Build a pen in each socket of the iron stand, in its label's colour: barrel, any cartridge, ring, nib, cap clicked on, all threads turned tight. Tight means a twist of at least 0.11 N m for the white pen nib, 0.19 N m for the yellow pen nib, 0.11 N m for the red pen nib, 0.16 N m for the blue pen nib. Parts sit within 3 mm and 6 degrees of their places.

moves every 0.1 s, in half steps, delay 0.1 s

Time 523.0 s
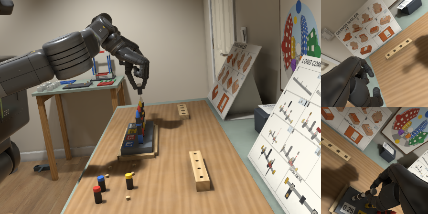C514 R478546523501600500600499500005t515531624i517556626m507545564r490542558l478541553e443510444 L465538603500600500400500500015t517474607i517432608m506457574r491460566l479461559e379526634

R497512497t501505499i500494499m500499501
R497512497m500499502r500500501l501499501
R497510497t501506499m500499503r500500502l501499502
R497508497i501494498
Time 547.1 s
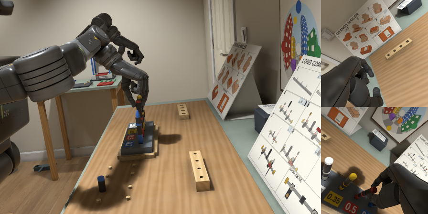C514 R477553491500600500600500500004t515534625i516560626m507545565r490542557l478541552e439516413 L465538603500600500400500500015t517474607i517432608m506457574r491460566l479461559e379527634

Rt500499500i500501500
Rt500498500i499502500
Rt500498500
Rt500497500i499503500
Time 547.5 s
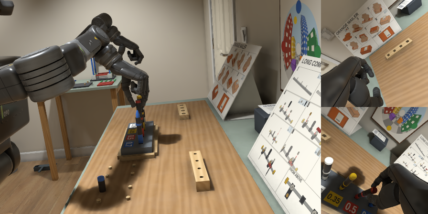C514 R477553491500600500600500500007t515532625i515562626m507545565r490542557l478541552e439516413 L465538603500600500400500500015t517474607i517432608m506457574r491460566l479461559e379527634

Rt500494500i499505500m500499503r500500502l500499502
Rt500496499i500504499m500499505r500500504l500499504
Rm500501504r500499503l500499503
Rm499501504r500500502
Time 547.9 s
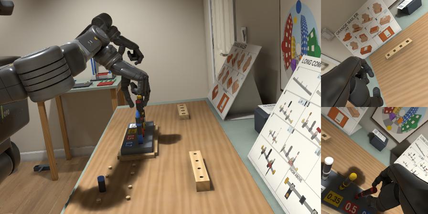C514 R477553491500600500600500500013t515527625i515566625m507544569r490541560l478540555e439516413 L465538603500600500400500500015t517474607i517432608m506457574r491460566l479461559e379527634

Rm499500502r500500502l500500502
Rm500500502r500500502
R498488486m500500502r500500502
R496474466r500500502l501500502
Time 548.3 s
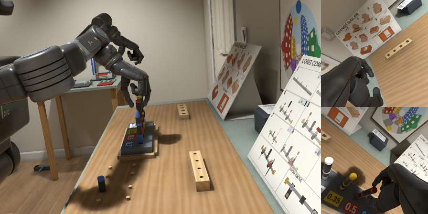C514 R477553491500600500600500500014t515527624i515567625m506544571r490541563l478540557e439516413 L465538603500600500400500500015t517474607i517432608m506457574r491460566l479461559e379527634

R493476438r500500502
R493498413m500500501
R492522398r500499501l500499501
R489532396m500499501r500499501e445526412
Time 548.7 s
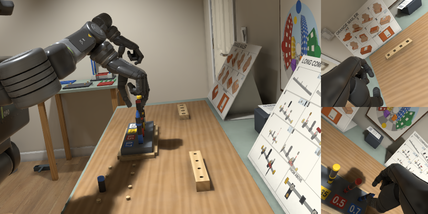C514 R477551478500600500600500500014t515527624i515567625m506544573r490541565l479540559e434516403 L464538603500600500400500500015t517474607i517432608m506457574r491460566l479461559e379527634

R483536399m500499501e438524417
R476536402e431528419
R471538402l501500500e425528424
R466538401e415526427
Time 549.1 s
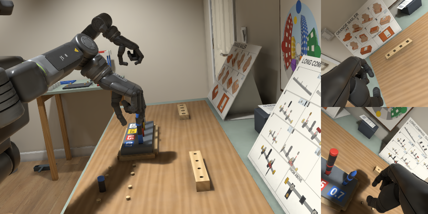C514 R473559457500600500600500500013t515527624i515567625m506543574r490540566l478539559e422522385 L465538603500600500400500500015t517474607i517432608m506457574r491460566l479461559e379527635

R462538403e407522431
R459538408
R455536410
R452536410499500502500
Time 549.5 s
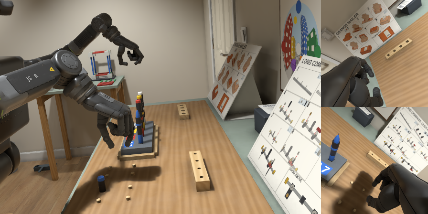C514 R466567438500600500600500500013t515527624i515567625m506543574r490540566l479539559e404527371 L464538603500600500400500500015t517474607i517432608m506457574r491460566l479461559e379527635

R456532421
R462528436
R474518459
R488508480
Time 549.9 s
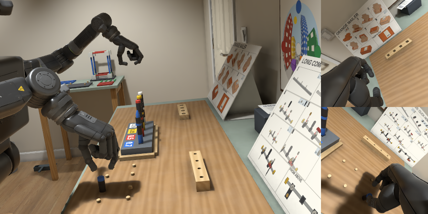C514 R458573423500600500600500500013t515527624i515567625m506543574r490540566l479539559e383530363 L464537603500600500400500500015t517474607i517432608m506457574r491460566l479461559e379527635

hold
hold
hold
hold
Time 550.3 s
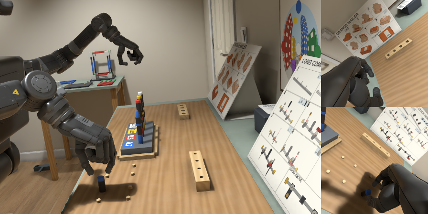C514 R457574422500600500600500500013t515527624i515567625m506543574r490540566l479539559e380530362 L464538603500600500400500500015t517474607i517432608m506457574r491460566l479461559e379527635

R503498500
hold
R502500501
hold
hold
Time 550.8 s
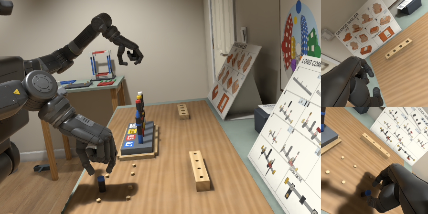C514 R457574422500600500600500500013t515527624i515567625m506543574r490540566l479539559e380530362 L464538603500600500400500500015t517474607i517432608m506457574r491460566l479461559e379527635

hold
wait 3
R498514499
R498528499
R497534500
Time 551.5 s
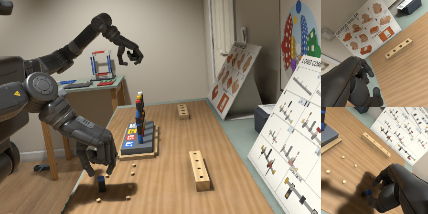C514 R457576422500600500600500500013t515527624i515567625m506543574r490540566l479539559e380530362 L464538603500600500400500500015t517474607i517432608m506457574r491460566l479461559e379527635

R497526500
R497514500
R500504500
hold
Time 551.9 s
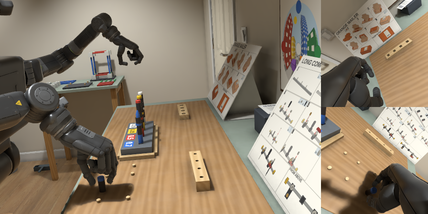C514 R457581422500600500600500500013t515527624i515567625m506543574r490540566l479539559e380531362 L464538603500600500400500500015t517474607i517432608m506457574r491460566l479461559e379527635

hold
Rt500504500i500496500
hold
Rt500504500
Rt500503500i500496500
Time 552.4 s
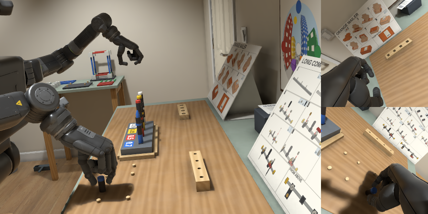C514 R457581422500600500600500500009t515530624i515564625m506543574r490540566l479539559e380531362 L464538603500600500400500500015t517474607i517432608m506457574r491460566l479461559e379527635

Rt500503500i500496500
Rt500503500i500496500
Rt500499500i500499500
Rt500503499i500496499m500500499
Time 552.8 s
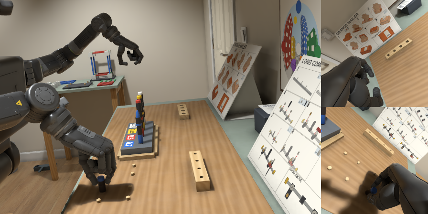C514 R457581422500600500600500500005t515532624i515561626m506543574r490540566l479539559e380531362 L464538603500600500400500500015t517474607i517432608m506457574r491460566l479461559e379527635

Rt501505498i501495498m500500497r500500497l500500498
Rt500504499i500497499
R502482501t500504499m500500497r500500497l501500497
R502450507i500497499m500500497r500501498l501501498
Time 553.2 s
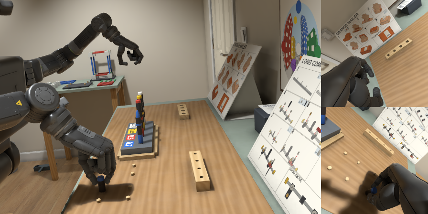C514 R457581422500600500600500500004t515532624i516560625m506543571r490540563l479539558e380531362 L464538603500600500400500500015t517474607i517432608m506457574r491460566l479461559e379527635

R510424523r500501498
R520418549m500500498l500501499e566478517
R528426574
R535438590r500500499l500500499
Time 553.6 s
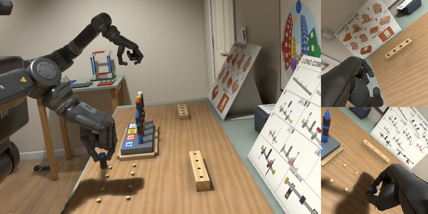C514 R459566429500600500600500500004t515532624i516560625m506544569r490541561l479540556e386529364 L464537602500600500400500500015t517474607i517432608m506457574r491460566l479461559e379527635

R538450597i501496499m500500499
R539454598t501504499
R538454597t501505499r500501499l500500499e599466569
R536456598
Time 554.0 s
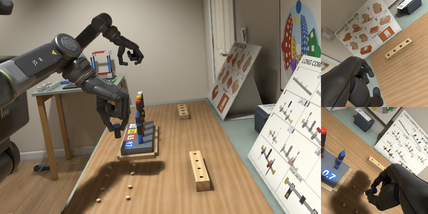C514 R467556449500600500600500500004t515532624i516560625m507544568r490541560l479540555e409524375 L465538603500600500400500500015t517474607i517432608m506457574r491460566l479461559e379526635

R536456598m500500499
R536456596i500495499
R532462585r500500499
R524476566
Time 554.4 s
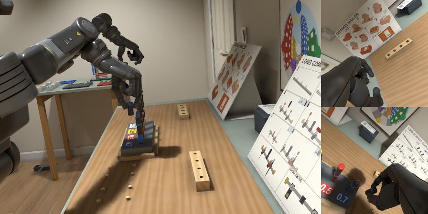C514 R475547469499600499600501500004t515533624i516560625m507544567r490542560l478540554e427517392 L465538603500600500400500500015t517474607i517432608m506457574r491460566l479461559e379526635

R514490540t500505499i501494498l500501499e523486539
R505496517m500501499
hold
Rt501507499
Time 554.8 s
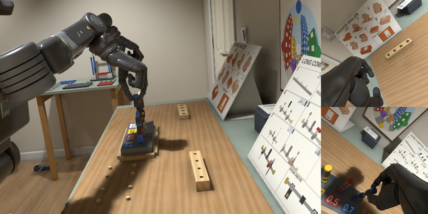C514 R477545477500600499600500500004t515532624i516559625m507544566r490542559l478541553e432514401 L465538603500600500400500500015t517474607i517432608m506457574r491460566l479461559e379527635

Rt501507498r500501499
Rm500500499
hold
R498498496i501494498l501500499
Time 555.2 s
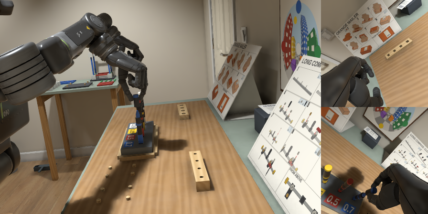C514 R477545477500600500600500500004t515533624i516560625m507545565r490542558l478541553e432514401 L465538603500600500400500500015t517474607i517432608m506457574r491460566l479461559e379527635

R497498495
hold
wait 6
R498502496
R498506496
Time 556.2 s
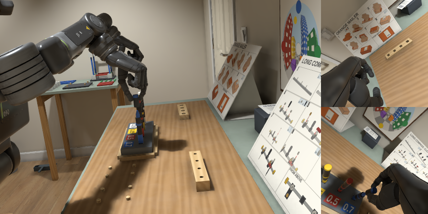C514 R477546476500600500600500500004t515533624i516560625m507545565r490542558l479541552e432514401 L465538603500600500400500500015t517474607i517432608m506457574r491460566l479461559e379527635

R498508496
R498508499
R498510499
R498512499
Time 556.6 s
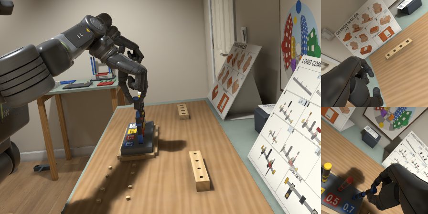C514 R477547476500600500600500500004t515533624i516560625m507545565r490542558l479541552e432515400 L465538603500600500400500500015t517474607i517432608m506457574r491460566l479461559e379527635

R497510497
R497510497
R497510497
R498510499
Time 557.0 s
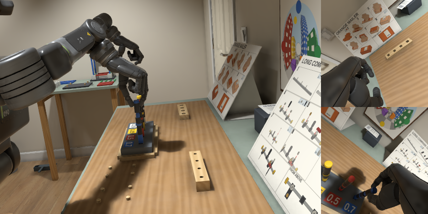C514 R477550476500600499600500500004t515533624i516560625m507545565r490542558l479541552e432516400 L465538603500600500400500500015t517474607i517432608m506457574r491460566l479461559e379527635

R498510499
R498510499
R497510497
hold
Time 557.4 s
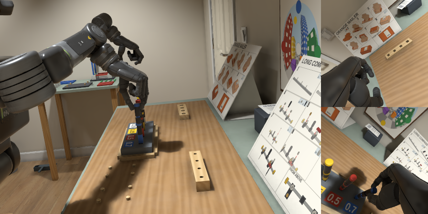C514 R477552476500600500600500500004t515533624i516560625m507545565r490542558l479541552e433517400 L465538603500600500400500500015t517474607i517432608m506457574r491460566l479461559e379527635

hold
Rr499500499
Rt500503499i500497499r500500499
Rt500499500i500501500r501500500
Rr500500501
Rt500498500i500502500
Rt500498500i500502500
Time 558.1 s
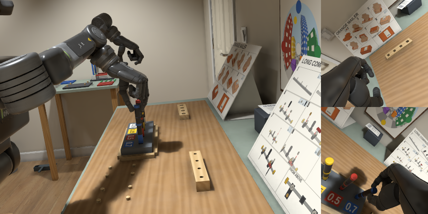C514 R477553476500600500600500500007t515531624i516561625m507545565r490542558l479541552e433518400 L465538603500600500400500500015t517474607i517432608m506457574r491460566l479461559e379527635

Rt500497500i500503500
Rt500497500i499503500m500500502r500500502l500499502
Ri499503500m500499505r500500503l500499504
Rt500498500m500500504r500501503l500499503
Ri500502500m499501504r500498505
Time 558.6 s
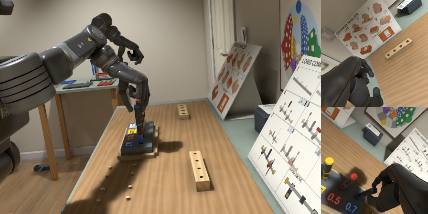C514 R477553476500600500600500500011t515528624i515565625m507544567r490542560l479540554e433518400 L465538603500600500400500500015t517474607i517432608m506457574r491460566l479461559e379527635

R498494499m499501503l500500502
R498486499m500500502r500498503
R498484499m500500502r500500502
Rm500500502r500500501l500500502
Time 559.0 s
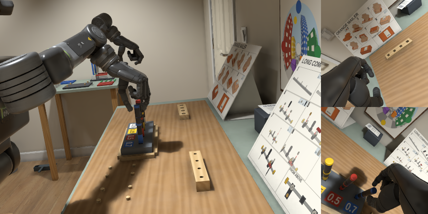C514 R477552476500600499600500500014t515527624i515567625m506545571r490540565l478540557e433518400 L465538603500600500400500500015t517474607i517432608m506457574r491460566l479461559e379527635

hold
hold
Ri500501500m500499501
Rt517507500i499513501m500499509r500500502
Rt541526491i499540496m498511534r499501521l501497506
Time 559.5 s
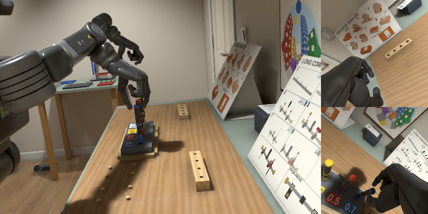C514 R477551476500600499600500500014t515527624i515568625m506544573r490540566l478540559e433517400 L465538603500600500400500500015t517474607i517432608m506457574r491460566l479461559e379527635

Rt549544475i507562482m497556550r495531550l496509533
Rt532556460i511557473m497599525r493584542l486547544
Rt502554458i509534478m500594492r493600507l479578521
Rt491534472i506513488r497566485l485571493
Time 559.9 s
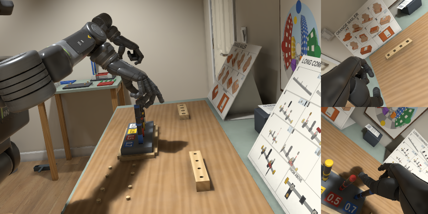C514 R477551476500600500600500500029t568569602i521628611m503598627r486573618l475550594e433517400 L465538603500600500400500500015t517474607i517432608m506457574r491460566l479461559e379527635

Rt491514488i503505494r500523486l495535485
Rt492504500m501505495r500508493l501509492
R501502498501500496500t495502501r500506494l501505495
R513518500501500480500
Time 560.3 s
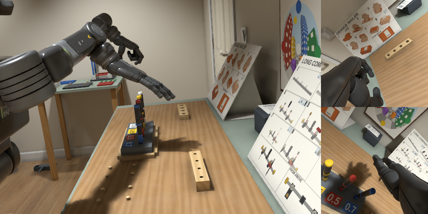C514 R477551476500600500600500500030t560602574i527643597m504652603r483640602l460618590e433517400 L465538603500600500400500500015t517474607i517432608m506457574r491460566l479461559e379527635

R525536504500500462500t498501499r500502498
R529544505499500453500e501530496
R529542505499500450500
R526540506499500453500
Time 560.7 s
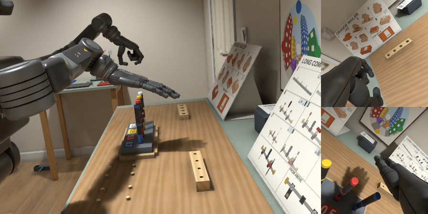C514 R483557477521598500598479500029t555604574i527643597m505653602r482645597l460623585e433522399 L465538603500600500400500500015t517474607i517432608m506457574r491460566l479461559e379527635

R521542506501500460500
R510544503502500476500
R504542498
R500534497
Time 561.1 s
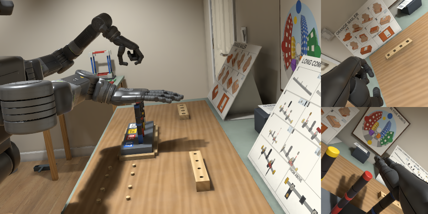C514 R488566479546589500589454500029t555604574i527643597m505653602r482645598l460623585e433530400 L465538603500600500400500500015t517474607i517432608m506457574r491460566l479461559e379527635

R500526497e502508501
R497522497
R497528497
R500536497
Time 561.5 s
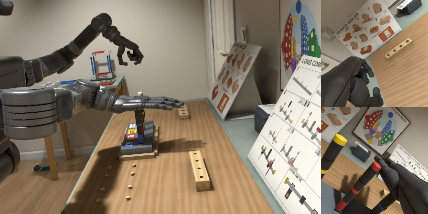C514 R488570479547588500588453500029t555604574i527643597m505653602r482645598l460623585e433532400 L464538603500600500400500500015t517474607i517432608m506457574r491460566l479461559e379527634

R501540496
R501542496
hold
hold
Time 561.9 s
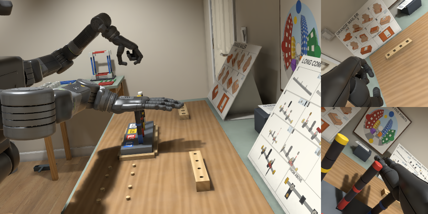C514 R488571479546589500589454500029t555604574i527643597m505653602r482645598l460623585e433533400 L464537603501600500400501500015t517474607i517432608m506457574r491460566l479461559e379527634

R501506496
R500474500e502484501
R504450521e512474520
R501442547e525472546
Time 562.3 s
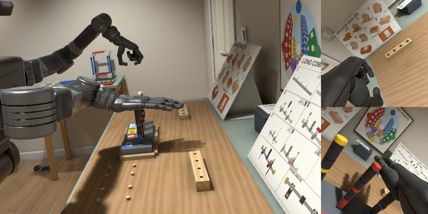C514 R488570479544590500590456500029t555604574i527643597m505653602r482645598l460623585e434531400 L464538603500600500400500500015t517474607i517432608m506457574r491460566l479461559e379527634

R498470570e534488566
R498502576e535504574
R498530550e523518552
R499542517
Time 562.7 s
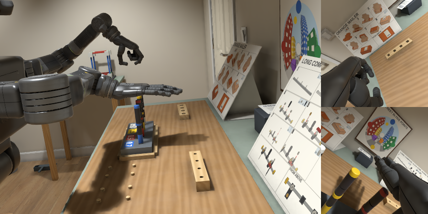C514 R488563491547588500588453500029t555604574i527643597m505653602r482645598l460623585e439528412 L464538603500600500400500500015t517474607i517432608m506457574r491460566l479461559e379527635

R500536497
R498526496
R497522497
R497528500
